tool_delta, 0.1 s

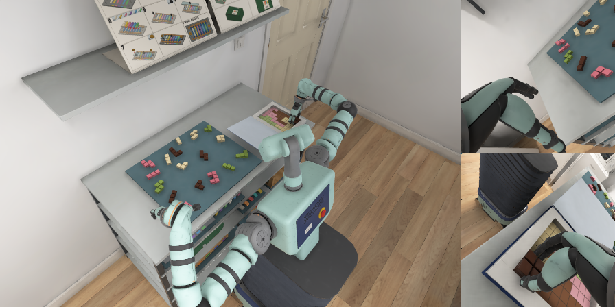R 407 1095 1271, 19 96 19, -65 27 -71, 39, tips 13 13 105, 18 65 105, 4 65 105. L -200 937 511, 0 100 0, 79 0 -61, 81, tips 13 10 103, 18 -89 104, 3 -90 105. Base. Camera 1134, 2 74 67, 100 -3 0

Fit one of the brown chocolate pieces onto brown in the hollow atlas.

R500500500500500500485t500504500i500497500m500498499 L500500500 B500500500
